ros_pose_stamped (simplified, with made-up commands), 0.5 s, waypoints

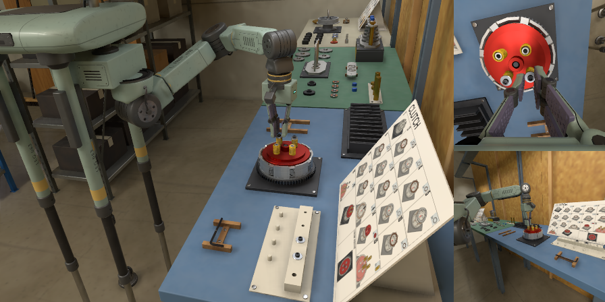R 668 18 137, 0 0 -100, -98 19 0, 15. Base. Camera 834 -919 605, -29 82 -49, 95 29 -8
pose: {position: {x: 0.6675, y: 0.0184, z: 0.1368}, orientation: {x: 0.637, y: -0.771, z: -0.002, w: 0.001}}
gripper: {position: 0.0150}
base: {forward: 0.0000, left: 0.0000, turn_left: 0.000}

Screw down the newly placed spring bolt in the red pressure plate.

pose: {position: {x: 0.6668, y: 0.0199, z: 0.1367}, orientation: {x: 0.959, y: -0.283, z: 0.000, w: 0.001}}
base: {forward: -0.0001, left: 0.0000, turn_left: 0.000}
